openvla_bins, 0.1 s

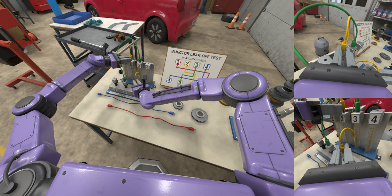R -71 -101 643, -37 -55 75, 92 -30 24, 14. L -121 -257 664, 87 -25 42, 46 70 -54, 14. Base. Camera 584, 0 -61 -79

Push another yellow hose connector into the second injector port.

128 128 128 128 128 128 0 128 128 128 128 128 128 0 128 128 128
